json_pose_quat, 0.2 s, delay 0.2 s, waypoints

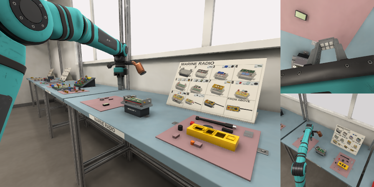R 716 449 108, 0 0 -100, 79 62 0, 33. Camera 277 -254 216, 64 75 -18, 76 -65 -1
{"arm": {"position": [0.716, 0.449, 0.108], "rotation": [0.000, 0.438, 0.899, 0.002], "gripper": 0.033}}

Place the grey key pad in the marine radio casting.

{"arm": {"position": [0.681, 0.310, 0.114], "rotation": [0.001, 0.644, 0.765, -0.004], "gripper": 0.021}}
